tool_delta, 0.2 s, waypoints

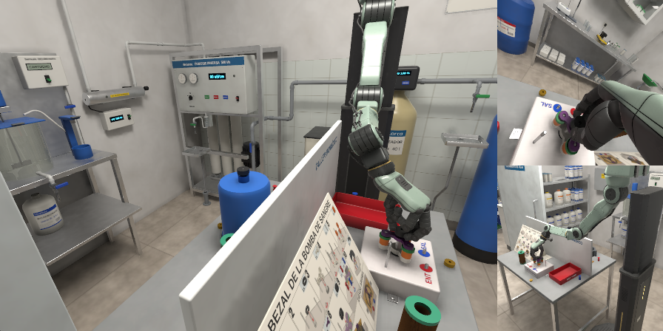R 396 435 547, 1 100 0, 62 0 -79, 20, tips 20 36 148, 31 74 150, 7 76 150, -13 50 70. Base. Camera 576, -2 38 92, 100 5 0

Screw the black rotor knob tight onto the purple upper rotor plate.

R499500499500499519486t505539482i497479492m500479491r500501498 B500500499
